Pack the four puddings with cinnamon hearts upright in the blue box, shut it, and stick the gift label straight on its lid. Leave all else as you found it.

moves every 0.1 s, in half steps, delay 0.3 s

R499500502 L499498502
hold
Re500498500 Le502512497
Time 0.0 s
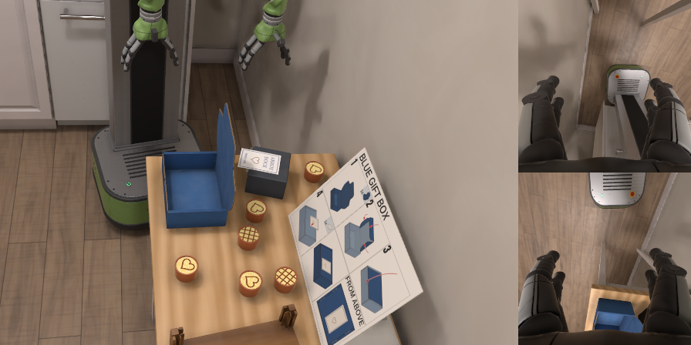C545 R459771618500600500593500537126t518426647i518574647m482574647r482426647e413728676 L546782651500600500407500463126t518574647i518426647m482426647r482574647e504738713

R499498502 L499500502
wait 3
B501500500
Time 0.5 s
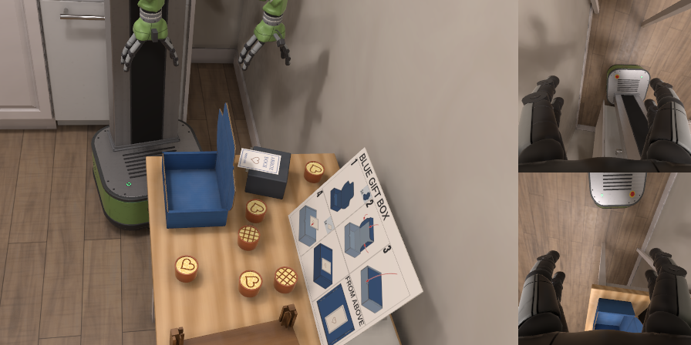C545 R459771618500600500593500537126t518426647i518574647m482574647r482426647e413727676 L546782651500600500407500463126t518574647i518426647m482426647r482574647e504739713

B507499497
B518497493
B529496490
B538494487
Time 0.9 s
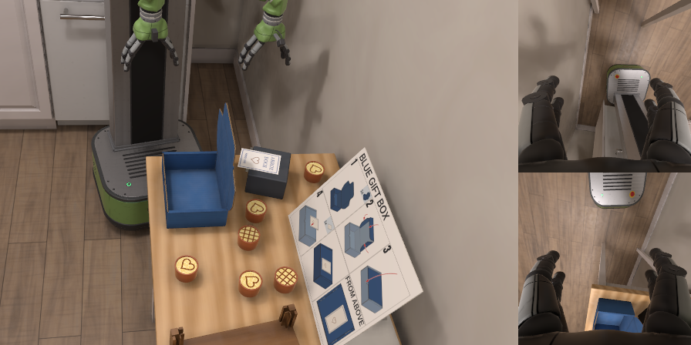C545 R459770617500600500593500537126t518426647i518574647m482574647r482426647e413727675 L546782651500600500407500463126t518574647i518426647m482426647r482574647e504739712

B546493483
B552492481
B555492480
B556491480
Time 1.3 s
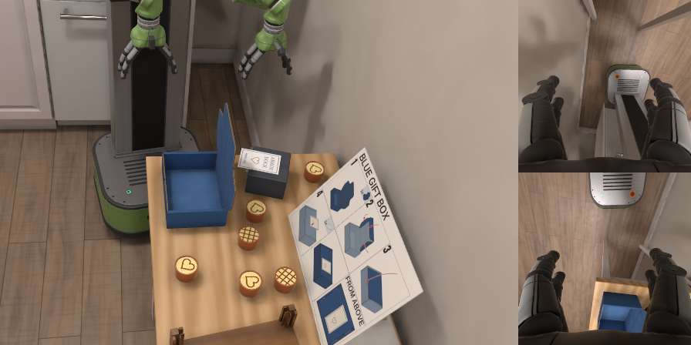C545 R458770602500600500594500533126t518426647i518574647m482574647r482426647e415727661 L547782632500600500406500467126t518574647i518426647m482426647r482574647e508739694

B553491481
B549492482
B543494484
B535495487
